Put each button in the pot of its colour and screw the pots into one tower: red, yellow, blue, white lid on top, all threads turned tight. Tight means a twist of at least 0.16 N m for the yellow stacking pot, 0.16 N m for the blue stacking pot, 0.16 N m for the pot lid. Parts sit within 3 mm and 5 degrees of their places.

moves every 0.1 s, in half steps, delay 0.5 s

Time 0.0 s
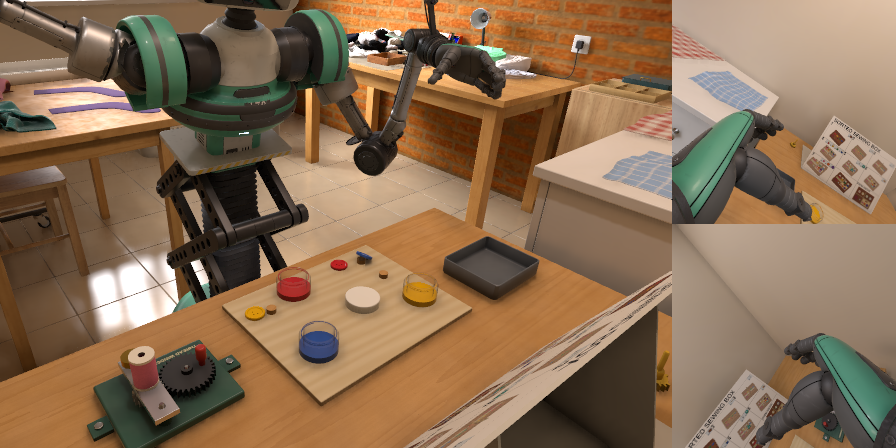C529 R447497403578536449445501417096t515488623i521606624m504606625r487607622l472604602e350517472 L562547487477530408404507527096t515512623i521394624m504394625r487393622l472396602e530614567

hold
Rm500498500
Ri498500500m500481499r500489501l500498501
Ri496500500m500456485r500458494l502476507
Ri495500500m502445462r502437467l506446496
Rm502460457r503450448l507440468
Ri498500500m502483470l505463455
Rr501497480l501490465
Rm500499494l500500486
Rm500500495r500501495l500501494
Lm500502500
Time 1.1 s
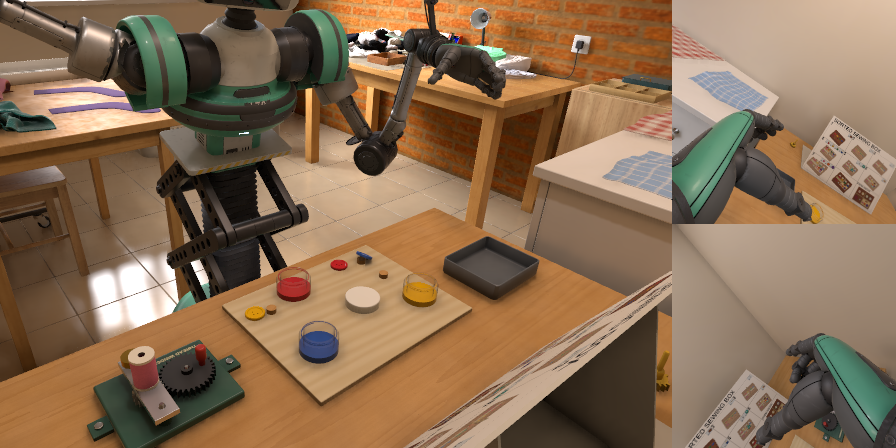C529 R447497403578536449445501417076t515488623i517605624m505552599r489549602l476561605e350517472 L562547487477530408404507527096t515512623i521394624m504394625r487393622l472396602e530614567

Rr500500498 Li498500500m500519499r500511501l500502501
Rr500500499 Li496500500m500544485r500542494l502524507
Li495500500m502554462r502563467l506554496
Lm502540457r503550448l507560468
Li498500500m502517470l505537455
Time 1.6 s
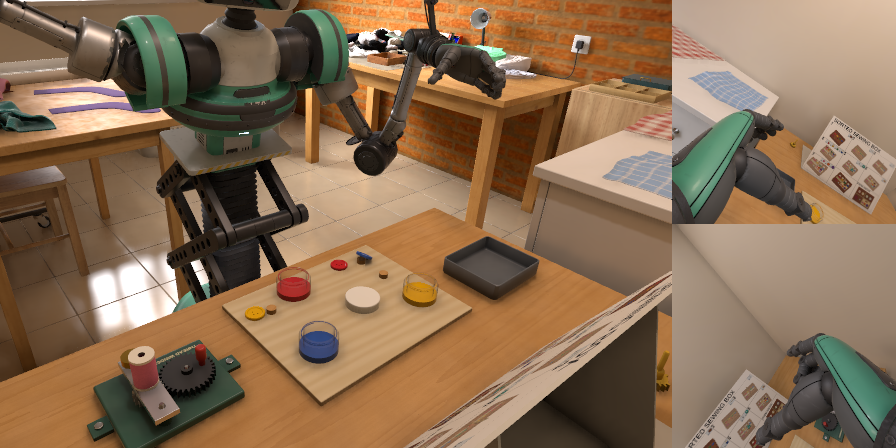C529 R447497403578536449445501417072t515488623i515605624m506543575r490540568l478539561e350517472 L562547487477530408404507527096t515512623i521394624m504394625r487393622l472396602e530614567

Ll501511465
Lm500501494l500500486
Li500501500m500500495r500499495l500499494
R496508492t500506501i500495501 L501506498503502499500t500494501i500506501
R490522480502498501500t500511501i500489501 L502514494508504496500t500489501i500511501
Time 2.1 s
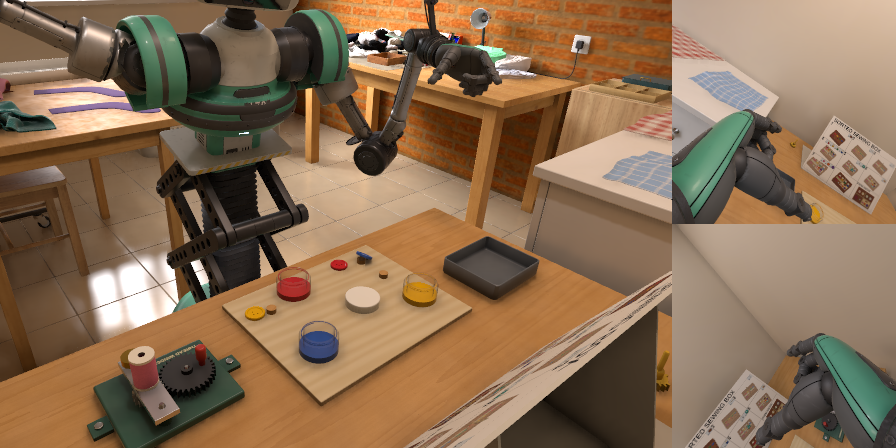C529 R447497403578536449445501417072t515488623i515606624m506543574r490540566l479539560e350517472 L562547487477530408404507527072t515512623i516396624m506455585r490460580l478459586e530614567

R483542463506496500500t500512501i500488501 L503526490513508492500t500488501i500514498
R478558451508496501500t500511500i500494500 L504534489518512489500t500489499i500514492
R481570448508496501500t500505500i500494500 L504540489521514488500t500489493i500514485
R487576449506496500500t500504500i500494500 L504540489521514486500t500487485i500511486
R493582456508494501500t500514500i500483500m500500498r500500498l500500498 L503540490521516488500t501490484i501508491
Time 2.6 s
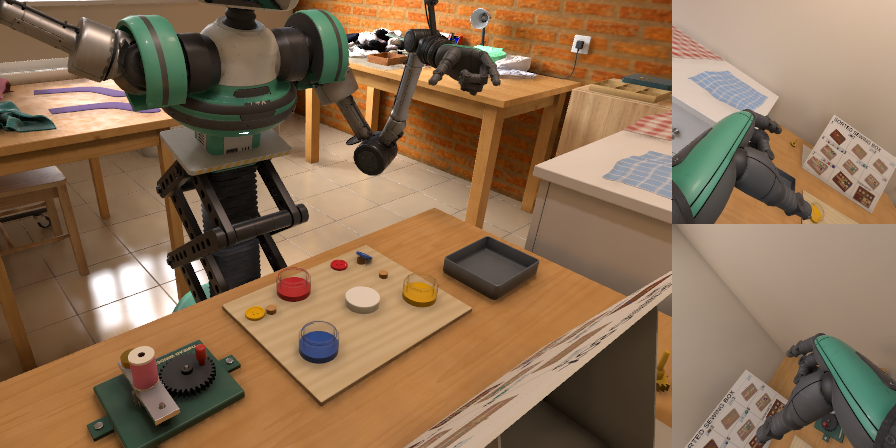C529 R447498402578536449445501417066t515491624i515602625m506543574r490540566l479539560e350517472 L562548487476532408404508527065t515509624i515399625m506457574r490460567l479461560e530614568

R498586460508494501500t500501500i499500500m500501500r499500500l501500500 L503540490521516488500t501491489i501503497
R505586466508492501500m500500501r500500501 L502540492521516488500t500496495i500502499
R512590470508492502500m500500501r500500501l500500501 L502540494519516487500t500497499i500501500
R518590476508492502500i500502500 L501540496519518487500t500498499i500502499
R523592482508492502500 L503540497516518489500t500495499i501505499m500500498r500500498l500500498
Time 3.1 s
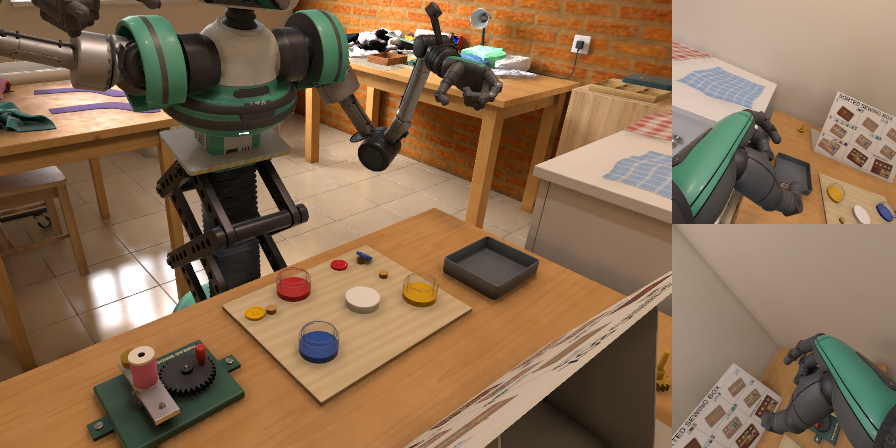C529 R443515390580539455448507415046t515505624i516588625m506543574r490540566l479539560e348532465 L562558484471549418409512539032t516487614i516423609m506457574r490460566l479461560e533612572

R528590490508490502500 L503540499516520489500t500499500i500502500m501500500r500500499l501500500
R535590495506488502500e508538501 L500540500516520489500i500499500m500500501r500500501
R542588501506488502500 L500538500516520489500r500500501l500500501
R546586507506488502500 L499538502516520489500i500498500
R551582512506486502500 L501536503514522490500
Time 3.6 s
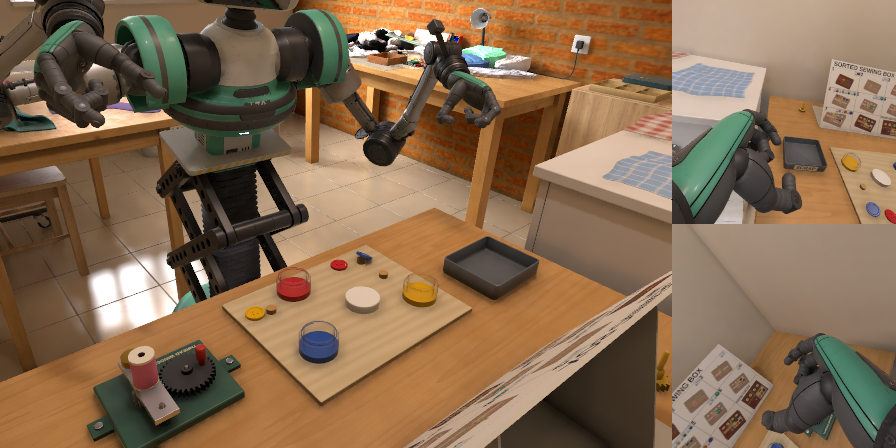C529 R445538382582543464455512412047t515505624i515589625m506544574r490540566l478539560e352557456 L563569483466566433417513555024t516481606i516427607m506457574r490460566l479461560e536610576

R557580519506486500500 L501536504514522490500
R562574524504486499500 L501536504514522490500
R566570530504484501500 L501534504514522490500
R570566537502484501500 L500534506511522491500
R572560543502484501500 L501534509511522491500
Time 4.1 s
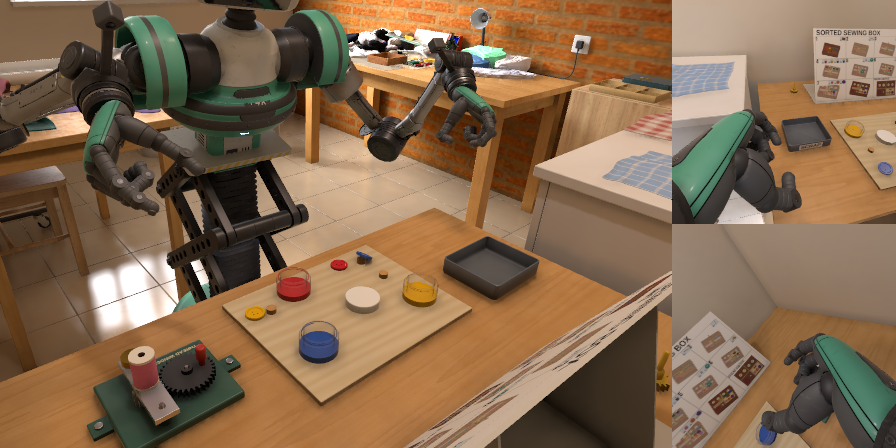C529 R455561383585547475464517408047t515505624i515589625m506544574r490540566l478539560e355568456 L563580484462578450430512570023t516480607i517426607m506457574r490460566l479461560e539608579

R576554550501482498500 L499534508511524491500
R578546553501482498500e543540497 L499532508509524490500
R580540558501482498500e545538498 L499532508509524492500
R581532562499482497500e549538497 L499530510509524492500
R581526566497482497500e552542500 L501530511508524494500
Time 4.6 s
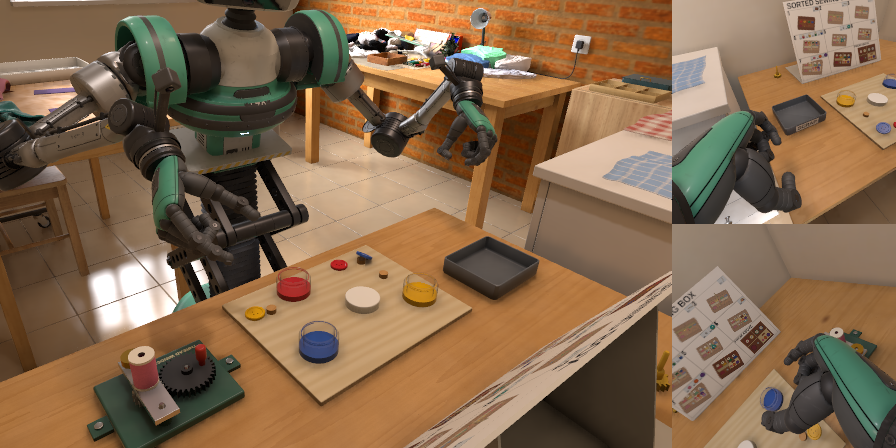C529 R472580391587548488477520405047t515505624i515589625m506544574r490540566l478539560e362579454 L563589486461586466446508584023t516480607i517426607m506457575r490460566l479461560e542605581

R583518569497482495500e556540501 L501530511506526494500
R578508570497484495500e556532502 L501528511506524494500
R571502567497486495500e552528502 L501526511504522493500
R557496557497488495500 L499518510504518495500
R543496543497490497500 L499516508503514497500
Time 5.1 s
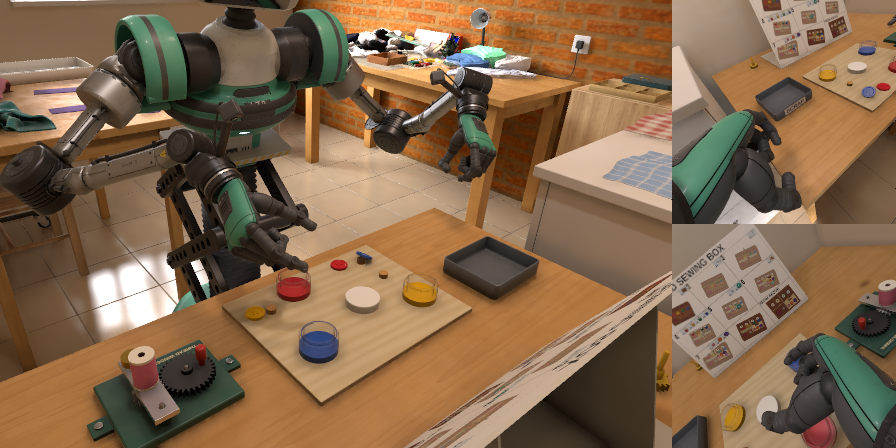C529 R492590406589546502492520402047t515505624i515589625m506544574r490540566l478539560e374590453 L563598489462591483466504594023t516480607i517426607m506457575r490460566l479461560e543603583

R525496525 L499508504503508499500
R511496512498496499500
hold
hold
R498500499
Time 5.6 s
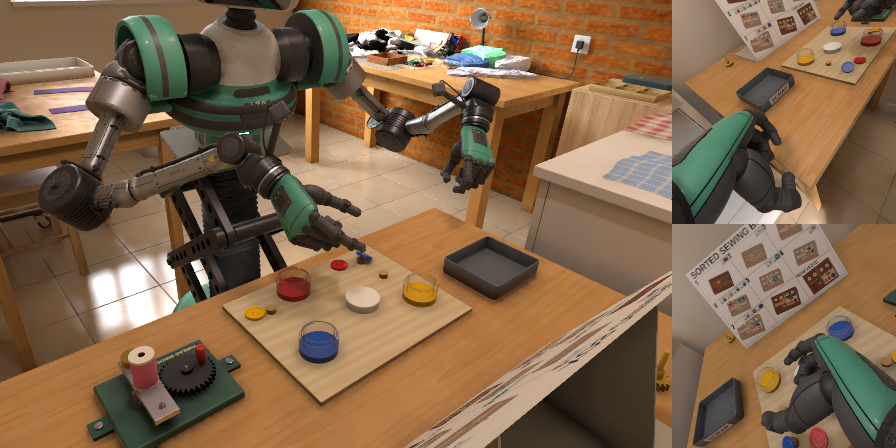C529 R510592422590543513505518402047t515505624i515589625m506544574r490540566l478539560e387598454 L563605492464593494485500599023t516480607i517426607m506457575r490460566l479461560e544602583

B501497495
B502490482
B504479464
L495498496 B505469448
B507462437
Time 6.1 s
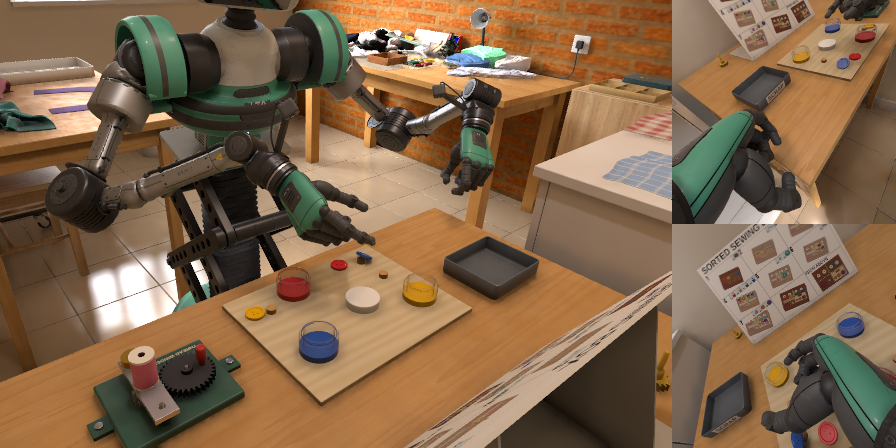C529 R513591424589543514508516402047t515505624i515589625m506544574r490540566l478539560e390599454 L563606492465593496487500599023t516480607i517426607m506457575r490460566l479461560e545602583

B507459431
B507459431
B506462437
B505469447
B504478462
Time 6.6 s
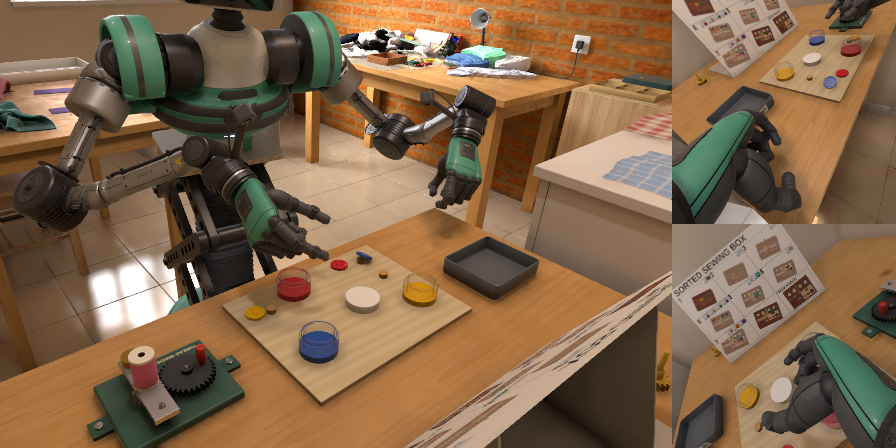C529 R491591410590543504497516401047t515505624i515589625m506544574r490540566l478539560e376599453 L549606472464593499498500600023t516480607i517426607m506457575r490460566l479461560e542602568

B502489480
hold
L506500504498500502500
hold
hold
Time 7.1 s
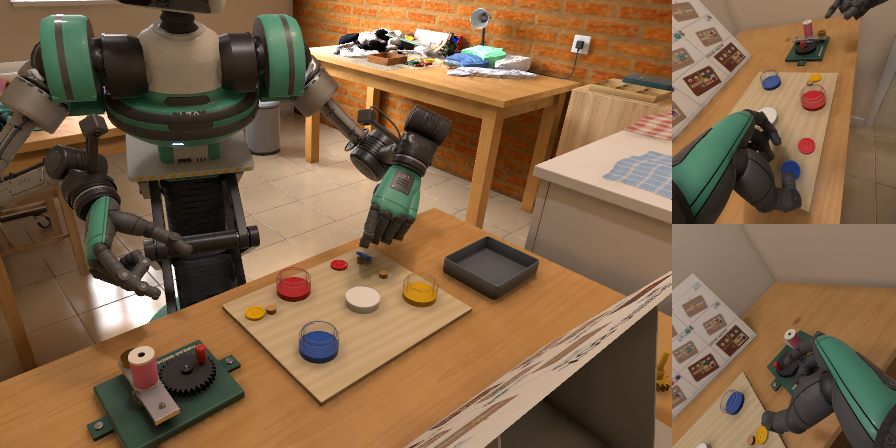C529 R443592388589542485476517404047t515505624i515589625m506544574r490540566l478539560e340599456 L513605435465594508520499598023t516480607i517426607m506457575r490460566l479461560e527602530

L496500498
hold
hold
hold
hold
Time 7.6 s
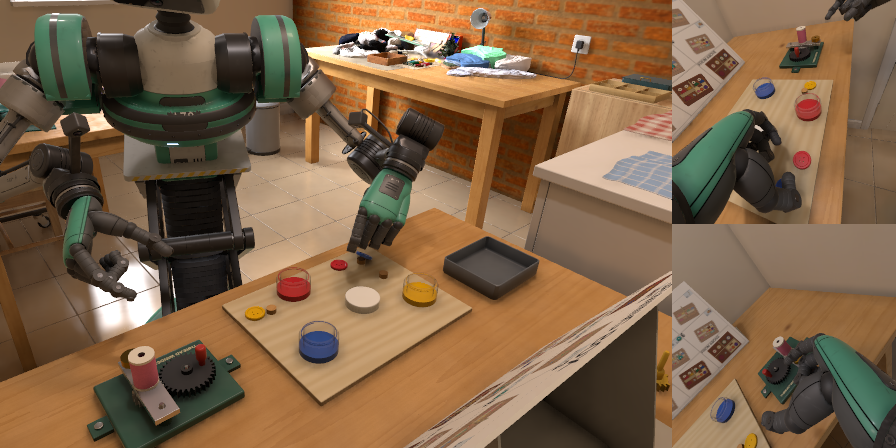C529 R440591387589543483474516405047t515505624i515589625m506544574r490540566l478539560e334599457 L510605433465593507522500598023t516480607i517426607m506457575r490460566l479461560e524602525

hold
E504499
E523495
E554487
E589478
E617471
E630468
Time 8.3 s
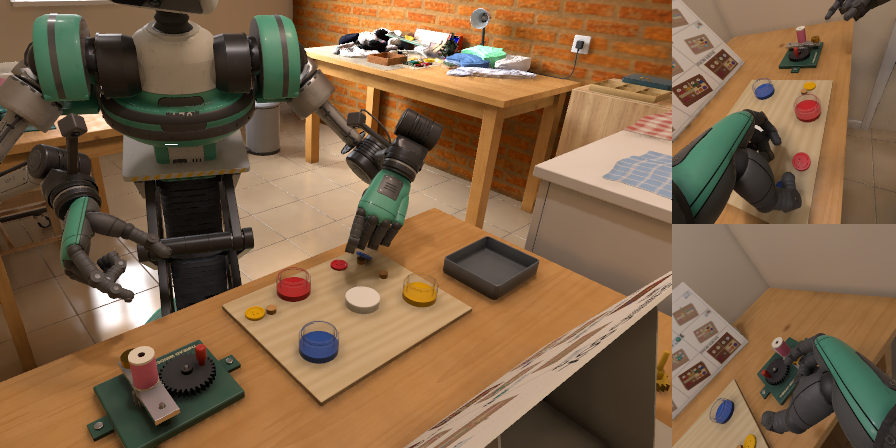C529 R439591387589542483474516405047t515505624i515589625m506544574r490540566l478539560e334599457 L510606433465593508522500598023t516480607i517426607m506457575r490460566l479461560e524602525

E626470
E605475
E570483
hold
hold
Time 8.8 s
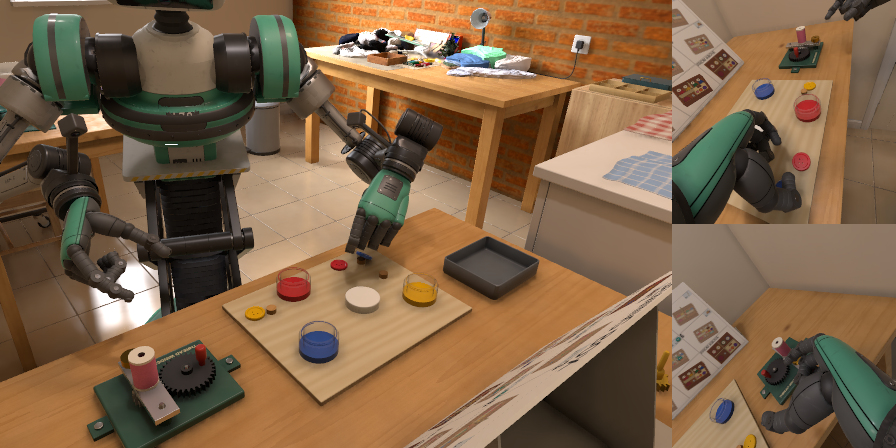C529 R439591387589543483474516405047t515505624i515589625m506544574r490540566l478539560e334599457 L510606433465593508522500598023t516480607i517426607m506457575r490460566l479461560e524602525

hold
hold
hold
hold
L487514499500514500500
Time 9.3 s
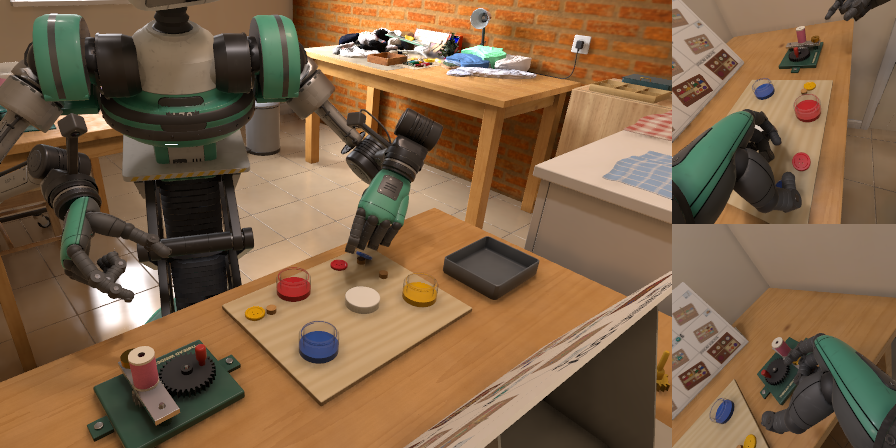C529 R439591387589542483474516405047t515505624i515589625m506544574r490540566l478539560e334599457 L510606433465593508522500598023t516480607i517426607m506457575r490460566l479461560e524602525

L474530498500530500500
L469538498500536500500
L474536498500534500500
L486534500500522500500
L494528500
L500520500
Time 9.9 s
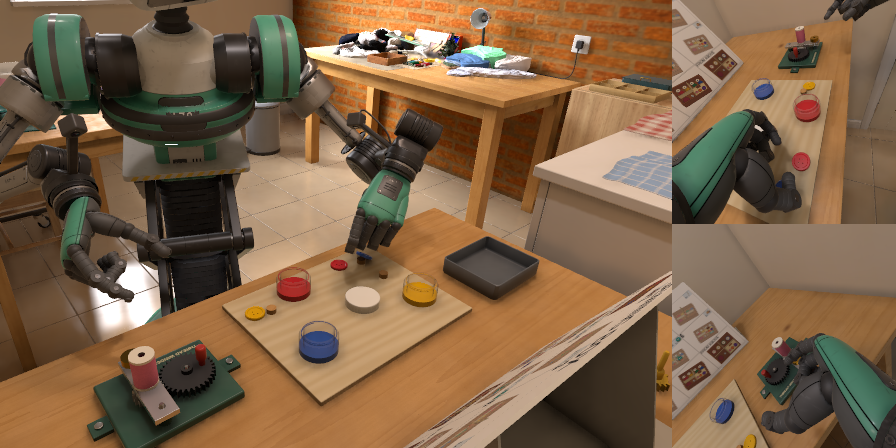C529 R439591387589542483474516405047t515505624i515589625m506544574r490540566l478539560e334599457 L509606433465593509525500597023t516480607i517426607m506457575r490460566l479461560e524602525

L500512500500500500500
hold
hold
hold
L501500501
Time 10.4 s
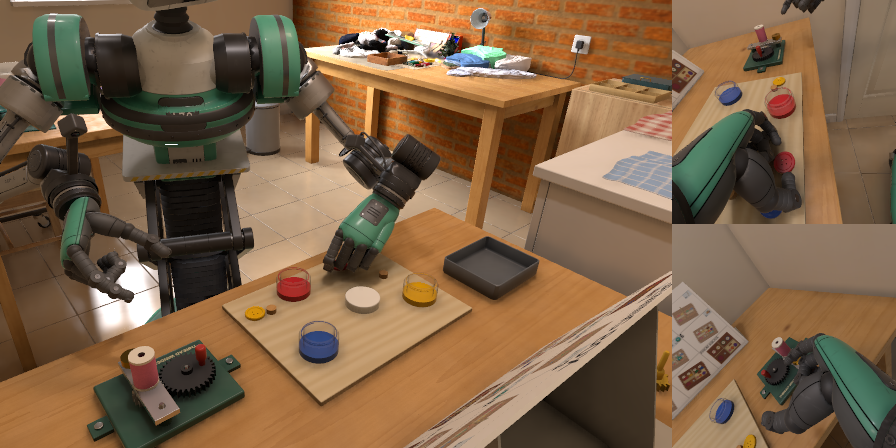C529 R439591387589543483474516405047t515505624i515589625m506544574r490540566l478539560e334599457 L504616433468593516546500589023t516480607i517426607m506457575r490460566l479461560e522603522

hold
L500502500
hold
L499504501
hold
L500502500t500497500i500502500
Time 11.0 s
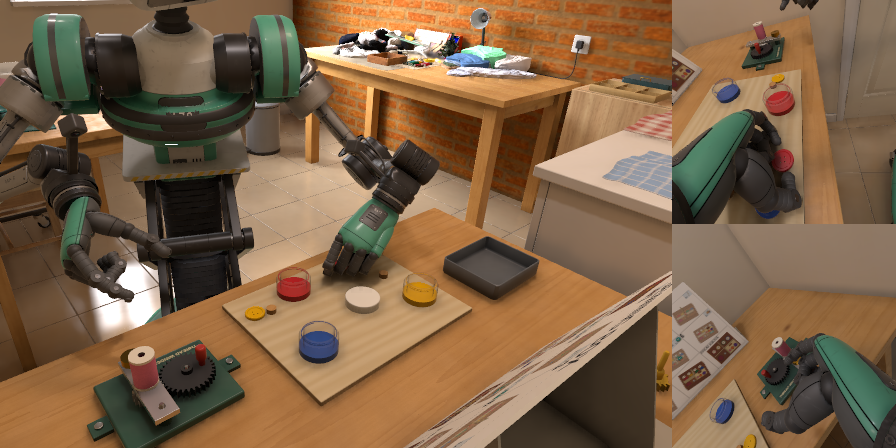C529 R439591387589542483474516405047t515505624i515589625m506544574r490540566l478539560e334599457 L504617433468593517546500589023t516480607i517426607m506457575r490460566l479461560e522604522

Lt500495500i500504500
Li500504500
Lt500496500i500504500
Li500504501
Li500504501
Lt500498500i500505500
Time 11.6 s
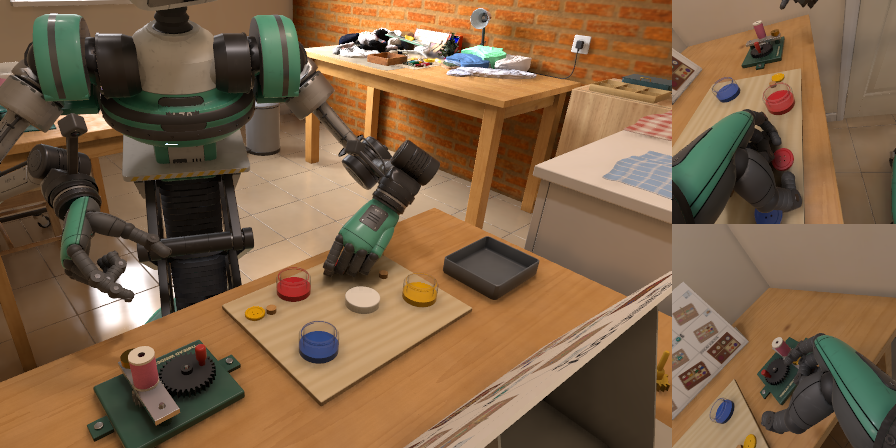C529 R439591387589542483474516405047t515505624i515589625m506544574r490540566l478539560e334599457 L504617433468593517546500589022t517479606i517427607m506457575r490460566l479461560e522603522

Lt501497500i501505500
Lt500501500i500501499
Lt500498499i501503498m500500498r500500498l500500498
Lt500497499m500500497r500500497l501500497
Lt500496499i501504499m500500497r500500497
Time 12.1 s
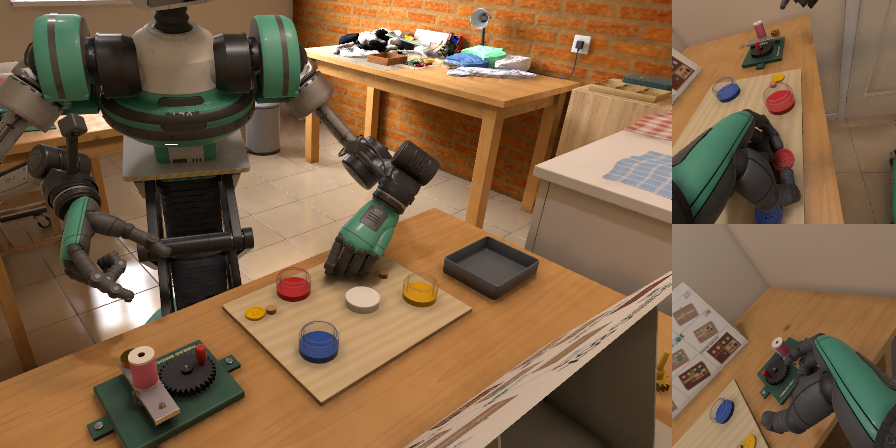C529 R439591387589542483474516405047t515505624i515589625m506544574r490540566l478539560e334599457 L504618433468593517546500589014t517475606i517433608m506457574r490460566l479461560e522604522

Lm500500497r500500497l501499497
Lm500500497r500500497
Lm500500497r500500497l500500498
L499500501m500500497r500500497l500500498
L499492501500494500500
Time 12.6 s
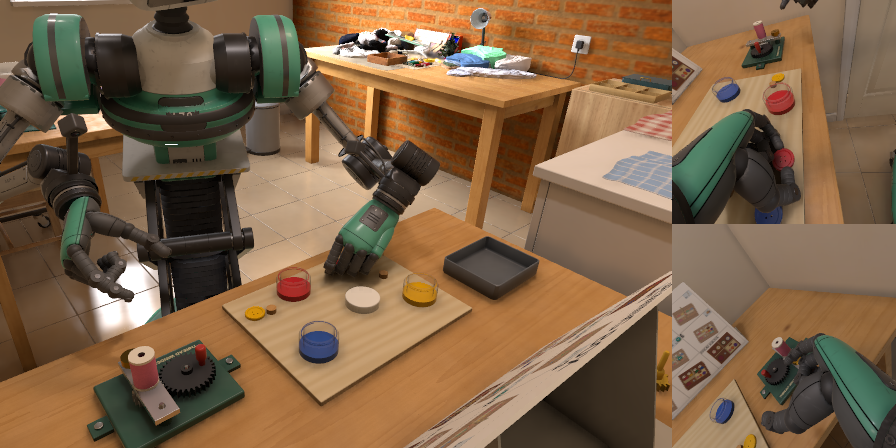C529 R439591387589542483474516405047t515505624i515589625m506544574r490540566l478539560e334599457 L504618433468593517546500589013t518474606i518434608m506456572r490460564l479461557e522604522

L497482497500488500500i500505498m500500497r500499498l500499498
L490466482500484500500t499499499i500504499m500499498l500499499
L479456464500484500500i500503499m500499500r499498500l500499500
L466454446500484500500r499499501l500500501
L460460435500484500500m500500502l500500502
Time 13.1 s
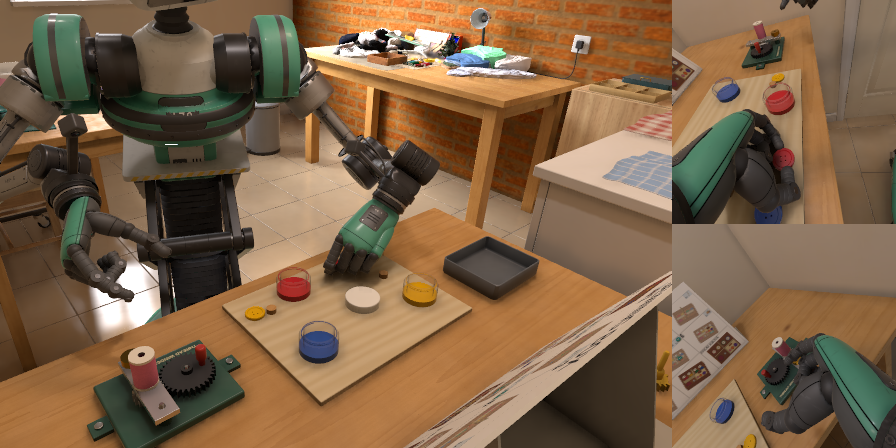C529 R439591387589542483474516405047t515505624i515589625m506544574r490540566l478539560e334599457 L504617433468593517546500589013t518473606i518434608m506456567r490460560l479460554e522604522

L455466428500484500500t500499499r500500501
L457472429500484500500
L464482445499486501500
L476494464497488500500i501504498
L490500482t500498499
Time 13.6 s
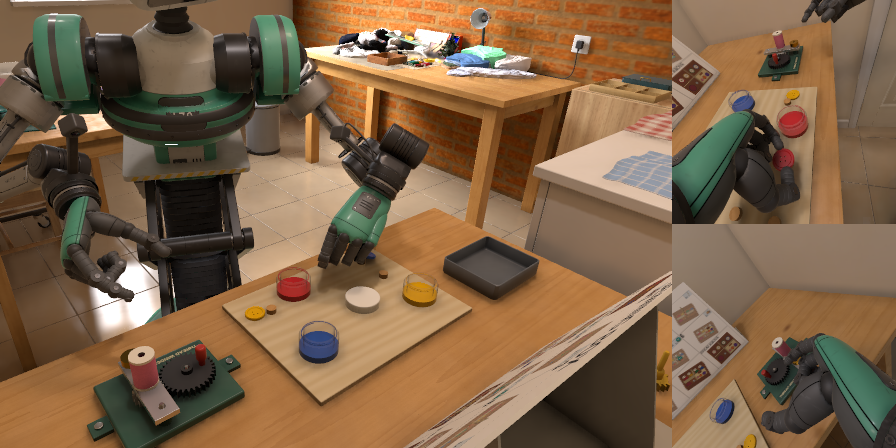C529 R439591387589543483474516405047t515505624i515589625m506544574r490540566l478539560e334599457 L499608424466593512534500594014t517474606i517434608m506455566r490458559l478459553e521602517

Lt500499499
Li500503499
L499500501
L497500503
L490506507
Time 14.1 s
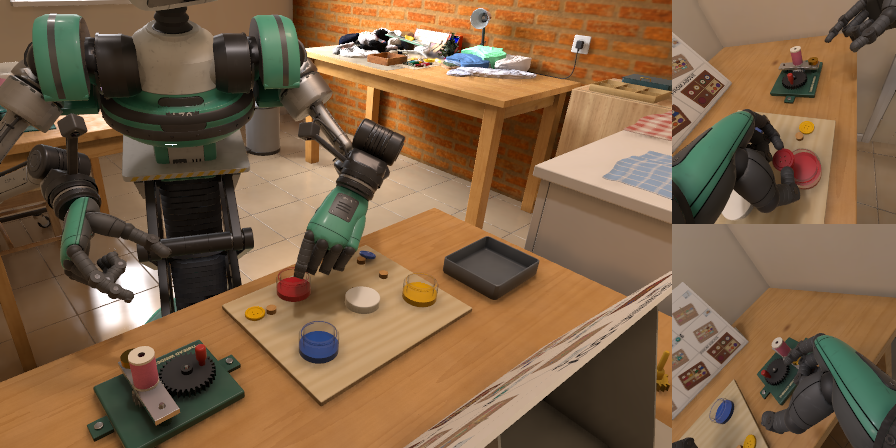C529 R439591387589542483474516405047t515505624i515589625m506544574r490540566l478539560e334599457 L491604410465593508522500597014t517474606i518434608m506456567r490458560l478459555e517600504

L483510515
L481516518
L483516515
L490516510
L495512506i501502499
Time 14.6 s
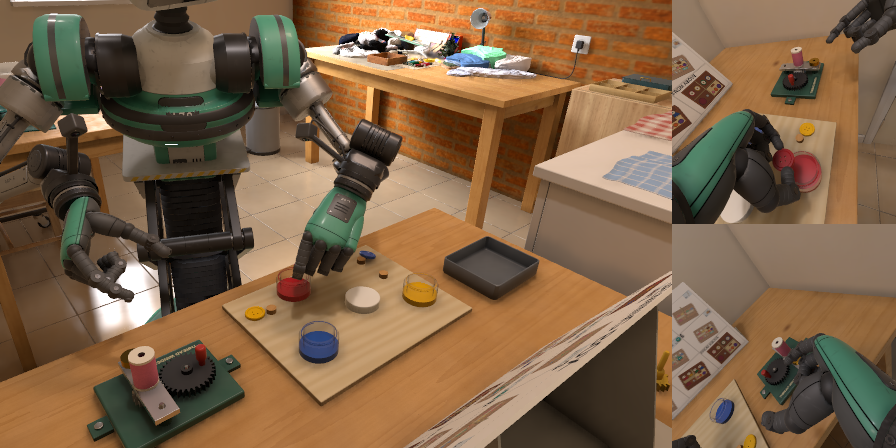C529 R439591387589542483474516405047t515505624i515589625m506544574r490540566l478539560e334599457 L490604410465593508522500598014t517474606i517434608m506456567r490458560l478459555e516600503

Lt500499500i500501500
Lt500501500i500499500
L500500500t500502500
Lt500503500i500498500
Lt499504500i499494500m500501503r500500502l500500502
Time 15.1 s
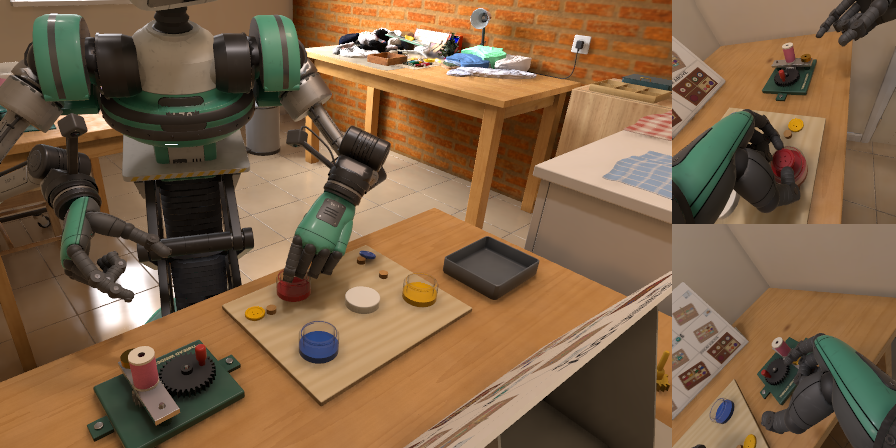C529 R439591387589542483474516405047t515505624i515589625m506544574r490540566l478539560e334599457 L487608413465593508522500598014t517474606i517434608m506456567r490458560l478459555e516603507

Lm500501505l501502503
Lm500500505r500500502
L500496500t500502500i500498500r500500502l501501503
L500488500t499507502i499493501m500500502r500500502
L500478500t499509505i499491505r500500502
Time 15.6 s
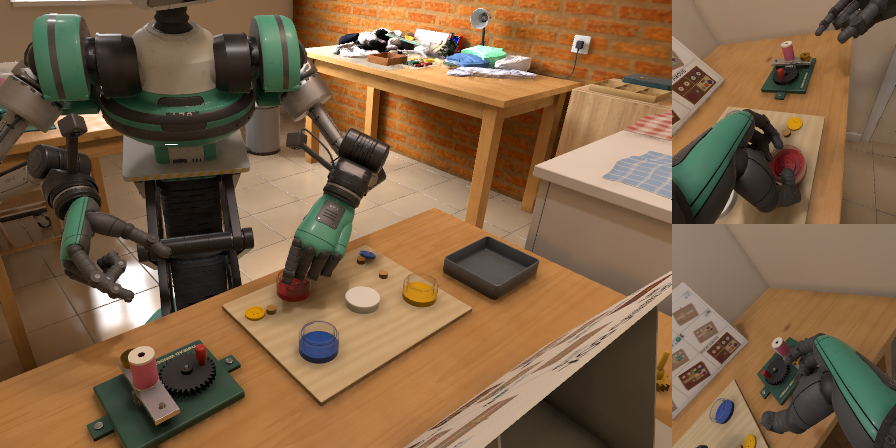C529 R439591387589543483474516405047t515505624i515589625m506544574r490540566l478539560e334599457 L486609413465593508522500598017t517476607i517432608m506456568r490458560l478459555e516603508

L500468506l500500501
L502464510r500501501
L503470511r500501501
L502480510
L502490507r500500501
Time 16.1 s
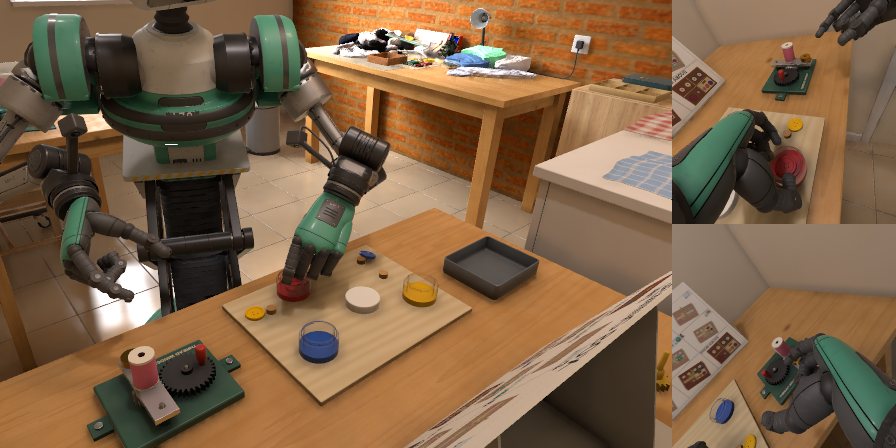C529 R439591387589543483474516405047t515505624i515589625m506544574r490540566l478539560e334599457 L486607413465593508522500598028t516483608i516423609m506456574r490459564l479461559e516603507

Lr500500501
hold
hold
L500500500t504498501i500497501m500500501
Lt528484503i500482503m500501515r500501505l500500501
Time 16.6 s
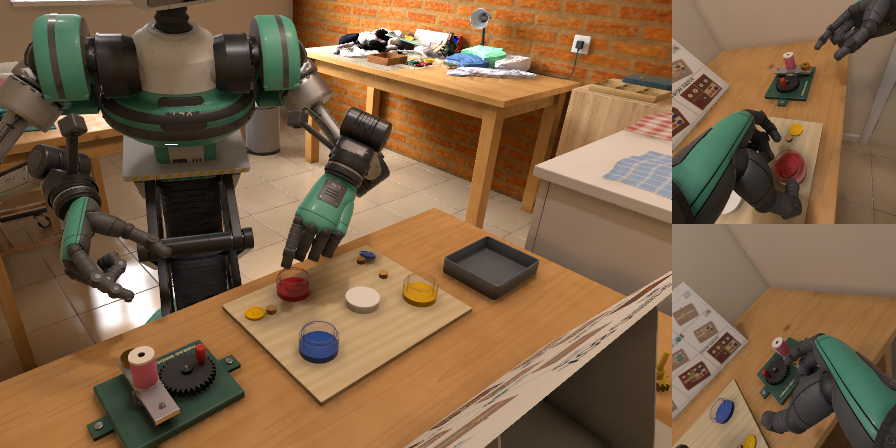C529 R439591387589542483474516405047t515505624i515589625m506544574r490540566l478539560e334599457 L487601415465593507522500598035t515488611i515418613m506457574r490460565l479461560e517601506

Lt548463495i504460498m498472545r498491534l500500514
Lt549444480i507453490m497419544r494449553l493478540
Lt525435466i508461482m499399513r493406530l481435536
Lt494443466i508482488m501425485r494413500l479424512
Li505492493r499451482l488442486
Lt488486491i501501501m500493495r500487491l497478486
Lt495505505i494522518m499520513r501506504l501495495
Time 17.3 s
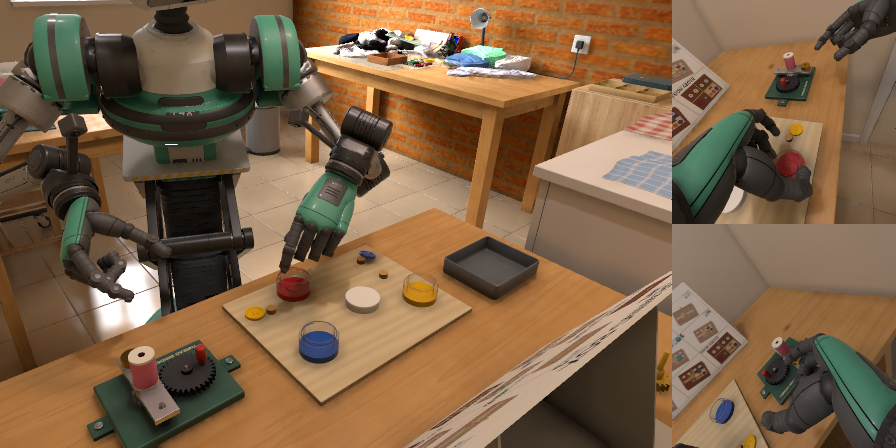C529 R439591387589543483474516405047t515505624i515589625m506544574r490540566l478539560e334599457 L487600416465593508522500598032t544473615i516397616m505455596r490461578l479462564e517601506

Lt493522513i491554529m499568515r502543516l503519512
Lt482536513i492579521m501596482r505585497l511560510
Lt470543501i497566507m503575454r506583460l516576480
Lt472534494i501536498m502533455r505549451l513554459
Lt483521495i501511498r502513469l509519463
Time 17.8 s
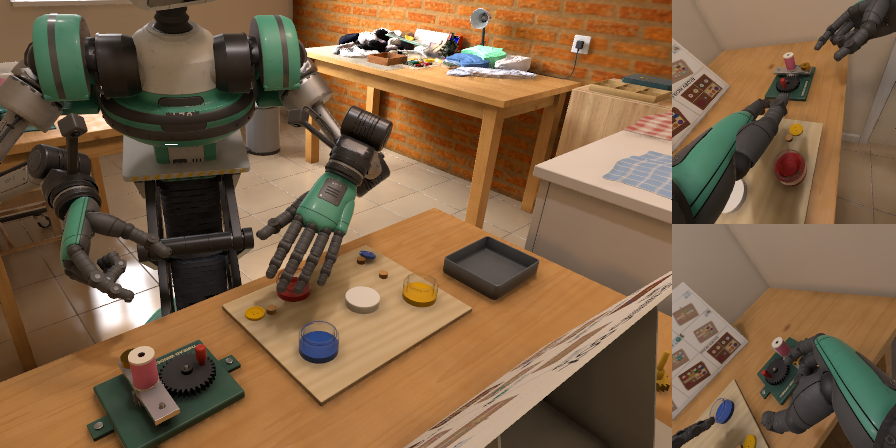C529 R439591387589543483474516405047t515505624i515589625m506544574r490540566l478539560e334599457 L487600416465593508522500598028t561399575i526359600m504352607r483362604l459381590e517601506

Lt491510496i500503499m500501493
Lt497503499i500502500r500500494l501500495
L501504499493496502500t497503498i500505499r500499495
L503510497479492505500
L506518497469488507500
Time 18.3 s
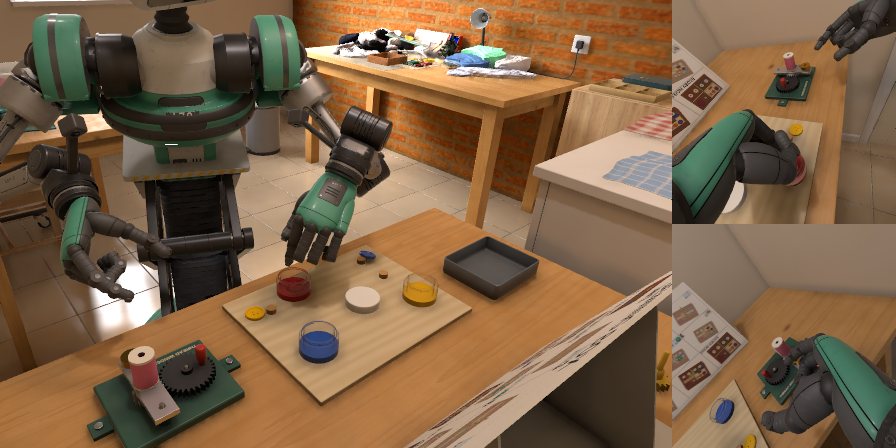C529 R439591387589542483474516405047t515505624i515589625m506544574r490540566l478539560e334599457 L487600416465593508522500598000t531445585i517445626m506456581r489459579l475460576e517601506

L507522498468486508500
L506524497473488508500
L504522498483494503500
L501522499
L500522500
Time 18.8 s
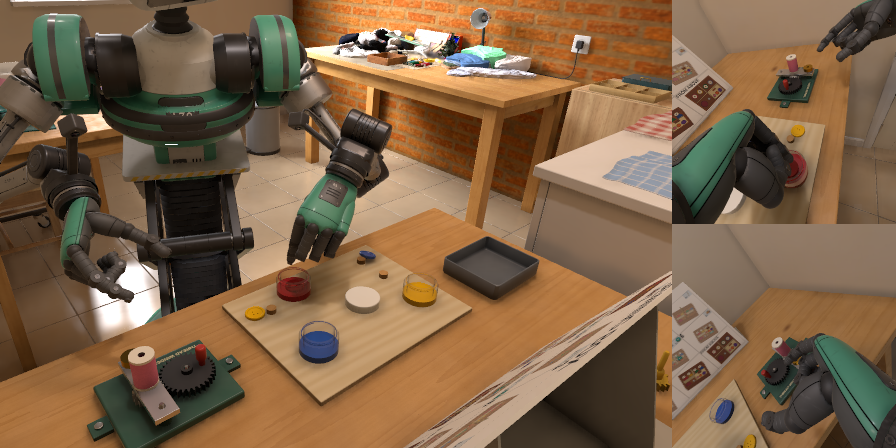C529 R439591387589542483474516405047t515505624i515589625m506544574r490540566l478539560e334599457 L487601415464593501519507598000t521456581i517451625m506457574r490460566l478462560e517603509

L500518500
L500512500
L500506500
hold
hold
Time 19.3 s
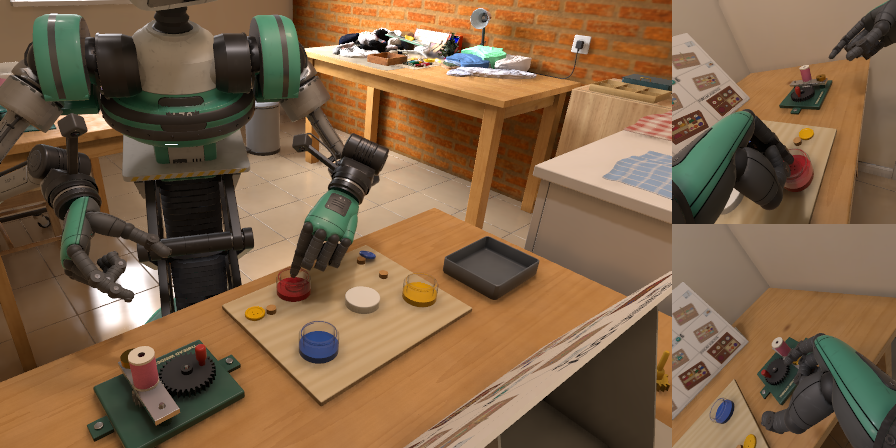C529 R439591387589543483474516405047t515505624i515589625m506544574r490540566l478539560e334599457 L488607414461590481512526596000t521456580i517452625m506457574r490460566l478462560e513610520

L499500501
hold
hold
L500502500
hold
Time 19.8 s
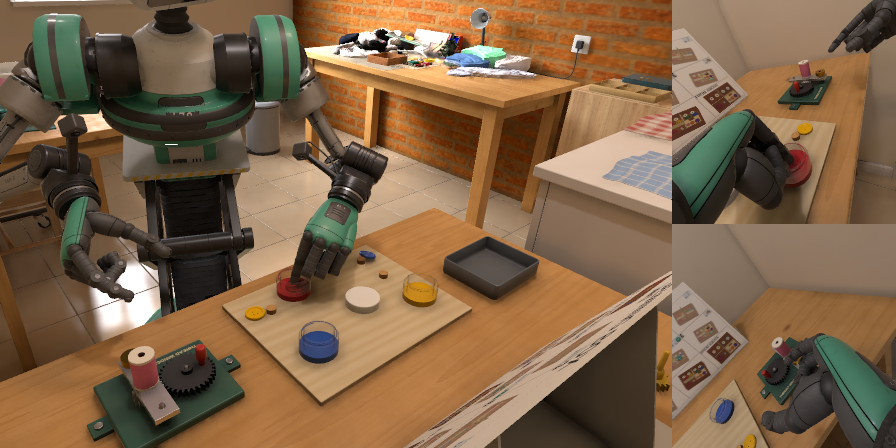C529 R439591387589542483474516405047t515505624i515589625m506544574r490540566l478539560e334599457 L488610413461590481512526596000t521456580i517452625m506457574r490460566l478462560e513611521

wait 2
L499502501
hold
L497502503
hold
Li500501500
L500498500
L500490500i500503499
